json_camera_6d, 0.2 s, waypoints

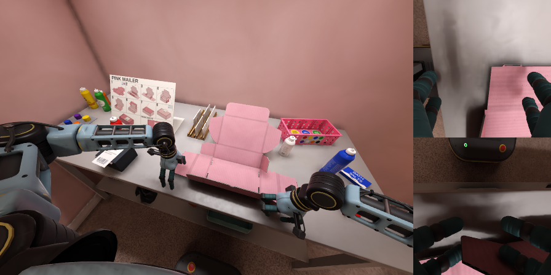R 236 268 494, -23 64 73, -94 -34 1, 36, tips 18 -26 111, 19 26 111, -19 26 111, -19 -26 111. L -138 151 593, -1 71 70, 28 -67 68, 109, tips 19 63 131, 19 -62 131, -19 -62 131, -19 62 132. Base. Head 17 45. Camera 571, 0 -71 -71
{"right": {"position": [0.236, 0.268, 0.494], "rotation": [-0.258, 0.685, -0.681, -0.939, -0.343, 0.011], "gripper": 0.036, "thumb": [0.018, -0.026, 0.111], "index": [0.019, 0.026, 0.111], "middle": [-0.019, 0.026, 0.111], "ring": [-0.019, -0.026, 0.111]}, "left": {"position": [-0.138, 0.151, 0.593], "rotation": [-0.959, -0.204, 0.198, 0.284, -0.674, 0.682], "gripper": 0.109, "thumb": [0.019, 0.063, 0.131], "index": [0.019, -0.062, 0.131], "middle": [-0.019, -0.062, 0.131], "ring": [-0.019, 0.062, 0.132]}, "base": [0.000, 0.000, 0.000], "head": [0.298, 0.782]}

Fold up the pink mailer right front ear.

{"right": {"position": [0.236, 0.276, 0.498], "rotation": [-0.260, 0.685, -0.681, -0.939, -0.344, 0.012], "gripper": 0.036, "thumb": [0.018, -0.027, 0.111], "index": [0.019, 0.027, 0.111], "middle": [-0.019, 0.027, 0.111], "ring": [-0.019, -0.026, 0.110]}, "left": {"position": [-0.122, 0.128, 0.612], "rotation": [-0.956, -0.206, 0.208, 0.293, -0.680, 0.673], "gripper": 0.099, "thumb": [0.019, 0.058, 0.131], "index": [0.019, -0.057, 0.131], "middle": [-0.019, -0.057, 0.131], "ring": [-0.019, 0.058, 0.131]}, "base": [0.000, 0.000, 0.000], "head": [0.296, 0.782]}
